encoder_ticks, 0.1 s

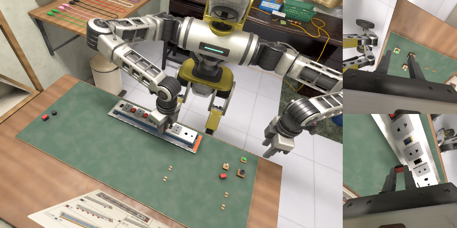R joints 104 31 -105 109 -81 79 8, 399 -90 93, 0 0 -100, -92 39 0, 19. L joints 100 69 -92 120 -83 95 -36, 370 285 133, 0 0 -100, 100 7 0, 40. Torso joints 320. Base. Camera 824 10 728, -62 -11 -78, -31 94 11
3233,2401,853,3287,1126,2949,2144,19,3183,2838,1006,3408,1100,3127,1644,40,320,0,0,2048

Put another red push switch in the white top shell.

3247,2466,851,3384,1121,2955,2068,0,3183,2838,1006,3409,1099,3126,1644,40,321,0,0,2048
